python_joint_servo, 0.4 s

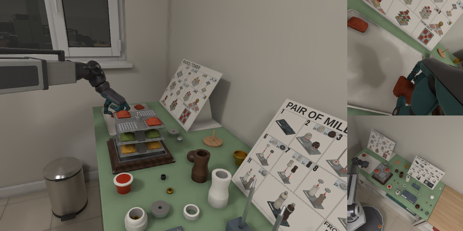R joints -60 83 96 -28 -68 62, 423 514 49, -11 -3 -99, 99 8 -11, 17, tips 17 22 106, 17 76 105, 7 31 72, -8 28 65, -17 31 57. Torso joints 688. Base. Camera 633 -399 452, 6 92 -40, 100 -4 4
arm.servo_j([-1.047, 1.454, 0.096, -0.484, -1.188, 1.085])
arm.gripper.move(0.017)
arm.move_thumb(0.017, 0.022, 0.106)
arm.move_index(0.017, 0.076, 0.105)
arm.move_middle(0.007, 0.031, 0.072)
arm.move_ring(-0.008, 0.028, 0.065)
arm.move_little(-0.017, 0.031, 0.057)
torso.move(0.688)
base.move(0.000, 0.000, 0.000)

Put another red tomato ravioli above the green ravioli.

arm.servo_j([-0.986, 1.589, 0.078, -0.552, -1.500, 1.343])
arm.gripper.move(0.002)
arm.move_thumb(0.017, 0.032, 0.103)
arm.move_index(0.018, 0.066, 0.101)
arm.move_middle(0.007, 0.032, 0.070)
arm.move_ring(-0.008, 0.028, 0.062)
arm.move_little(-0.017, 0.031, 0.058)
